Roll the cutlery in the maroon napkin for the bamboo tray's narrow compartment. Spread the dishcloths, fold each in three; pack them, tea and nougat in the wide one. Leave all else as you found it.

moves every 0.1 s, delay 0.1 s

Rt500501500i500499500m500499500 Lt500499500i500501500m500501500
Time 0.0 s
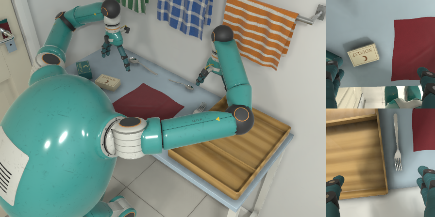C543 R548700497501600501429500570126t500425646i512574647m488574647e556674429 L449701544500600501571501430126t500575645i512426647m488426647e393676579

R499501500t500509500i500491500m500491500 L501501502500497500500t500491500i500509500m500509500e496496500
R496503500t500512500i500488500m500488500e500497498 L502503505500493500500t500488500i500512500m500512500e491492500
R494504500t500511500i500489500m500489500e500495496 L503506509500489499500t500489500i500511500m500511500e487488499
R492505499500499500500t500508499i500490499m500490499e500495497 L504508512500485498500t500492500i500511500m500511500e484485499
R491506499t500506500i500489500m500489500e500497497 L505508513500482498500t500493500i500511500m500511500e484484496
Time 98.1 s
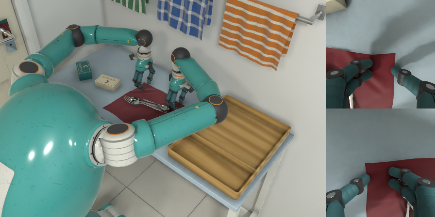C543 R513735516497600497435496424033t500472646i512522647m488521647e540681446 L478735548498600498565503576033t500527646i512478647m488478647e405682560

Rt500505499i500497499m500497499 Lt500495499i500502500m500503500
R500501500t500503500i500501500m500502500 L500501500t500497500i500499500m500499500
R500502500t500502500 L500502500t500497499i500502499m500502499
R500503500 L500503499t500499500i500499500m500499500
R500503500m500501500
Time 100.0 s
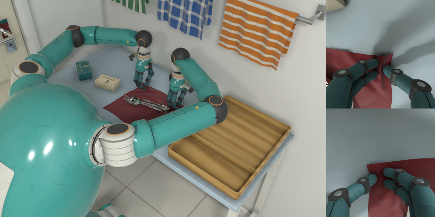C543 R513736516498600498435497424011t500485645i512513646m488513646e540681446 L477736548498600497565503576008t500513645i512489647m488488647e405682560

Rt500505500i500495500m500495500 Lt500496501i500506500m500506500
R499503499t500504500i500495500m500495500 Lt500496501i500506500m500506500
Rt500504500i500495500m500495500 L499503499t500496500i500506499m500506499
Rt500504501i500495500m500495500 Lt500495500i500506500m500506500
R499503499i500495500m500494500 L499503500t500499499i500502499m500502499
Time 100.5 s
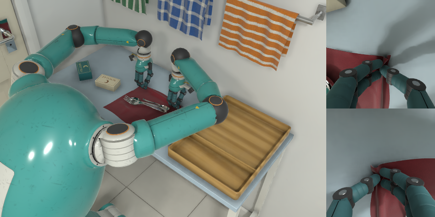C543 R513736516498600498435497424000t500491645i512506647m488507647e540681446 L477736547498600497565503576000t500508646i512496647m488495647e405682560

Rt500505500i500495499m500494499 L499503500t500495498i500505498m500505498
R500503499t500503498m500496498 L499503499t500490496i500508496m500508496
R500503498t500507497i500493497m500495497 Lt500489495i500509496m500509496
Rt500510496i500491496m500493497
hold
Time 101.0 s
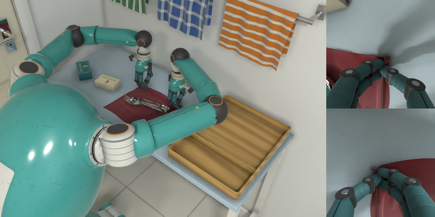C543 R513736515498600498435497424000t500493645i512504647m488501646e540681446 L477736547498600497565503576000t500507646i512496647m488496647e405682561

R500502499t500509496 L498503499t500490496
R499503498
hold
hold
hold
R500503499 L498503499
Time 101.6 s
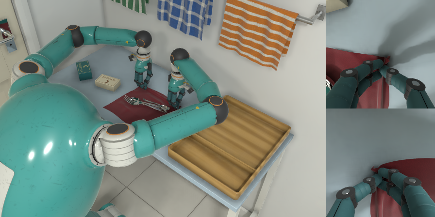C543 R512736515498600498435497424000t500494645i512504647m488500646e540681446 L477736547498600497565503576000t500507646i512496647m488496647e405682561

R500503498
hold
hold
R499503499
R499503498 L498503499
hold
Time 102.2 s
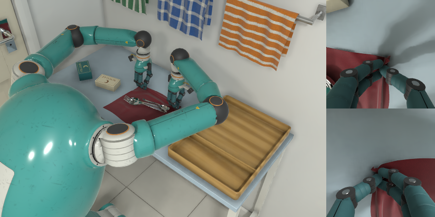C543 R512736515498600498435497424000t500494645i512504647m488500646e540681446 L477736546498600497565503576000t500507646i512496647m488496647e405682561

hold
hold
R500503498
L498503499
hold
R500503499
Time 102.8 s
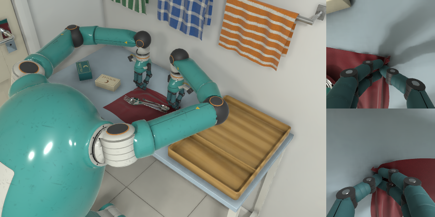C543 R512736514497600498435497424000t500494645i512504647m488500646e540681445 L476736546498600497565503576000t500507646i512496647m488496647e404682561

R499503498
L498503499
hold
hold
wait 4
R500501499t500513493i500487494m500492496 L499501500t500485492i500512494m500512494
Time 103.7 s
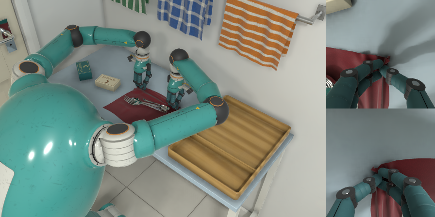C543 R511736514497600498435497424000t500494645i512504647m488500646e541681445 L476736546498600497565503576000t500507646i512496647m488496647e404683561

R499499498500500499500t500520489i500482491m500487493 L498499499501500500500t500478488i500518491m500518491
R499496498t500520488m500486492 L498496498
R499494498501500499500t500519489 L498493498501500500500t500478488i500518491m500518491
R498493498501500499500t500515491 L498492497502500499500
R497493498501500499500 L497493497
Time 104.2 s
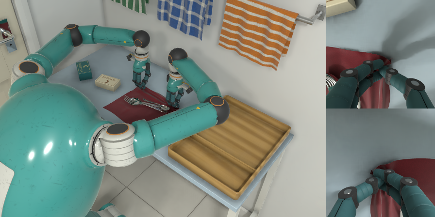C543 R511734513499600499435498424000t500499643i512496644m488499645e541680445 L475734545498600499565502576000t500506645i512497647m488497647e404682561

R497493498501500499500 L497493497501500499500
R497494497501500499500 L497493496
R496494496501500499500 L497493495501500499500
R496494496501500499500 L496494495
R496495497501500499500 L496495495501500499500
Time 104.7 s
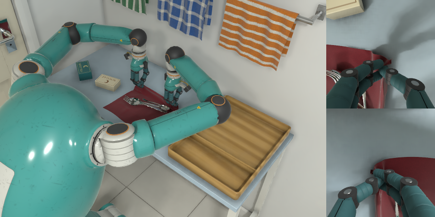C543 R509730511501600501435501424000t500499643i512496644m488499645e541678444 L473730543501600501565499576000t500506645i512497647m488497647e402680562

R497496497501500499500 L496495496
R497496497 L497496497
R498497498 L498498497501500500500
R499499499
hold
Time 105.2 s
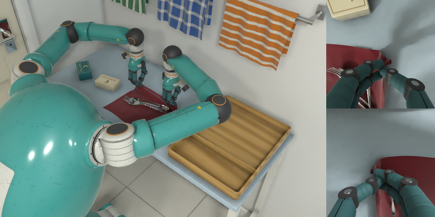C543 R508728510502600502435503424000t500499643i512496644m488499645e542677443 L472728541502600503565497576000t500506645i512497647m488497647e401678562

hold
L500500500
hold
R500500499501500500500
R499500498 L499499499
R497499497501500499500 L497498497500500499500
R496498495501500499500 L496496495501500498500
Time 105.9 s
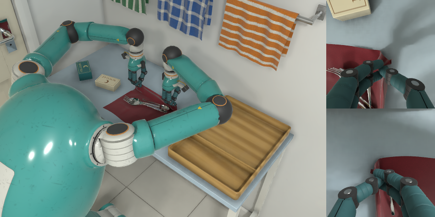C543 R507728509502600503435504424000t500499643i512496644m488499645e542677442 L471728540502600503565497576000t500506645i512497647m488497647e400678562

R495498494502500499500 L495496494
R494499494502500499500 L495496494501499499500
R494499493502500498500 L495497493501499499500
R494499493 L495498493501500498500
R494499493501500499500 L494498493501500498500
